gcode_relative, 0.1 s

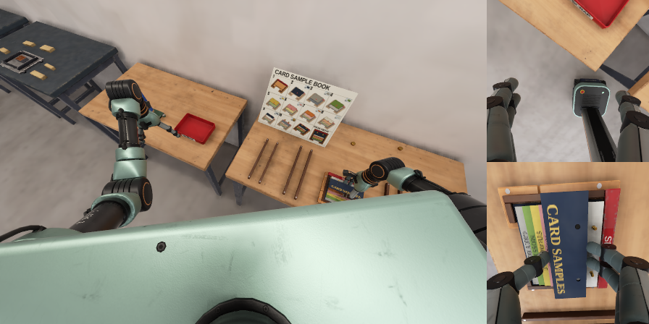R 276 -515 922, 0 0 -100, 85 -53 0, 47, tips 0 -32 145, 12 32 147, -12 32 146. L 566 305 1071, 0 0 -100, 0 -100 0, 126, tips 0 75 145, 12 -74 147, -12 -74 147. Base. Camera 115 -9 1660, 44 -5 -90, -12 -99 0

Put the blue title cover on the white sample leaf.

T1 G91 G1 X3.7 Y-4.2 Z-0.4 A0.0 B0.0 C0.0 S32.1
T1 M100 (thumb) 0.0 2.7 0.3
T1 M100 (index) 0.0 -3.0 -0.9
T1 M100 (middle) 0.0 -2.4 -0.4
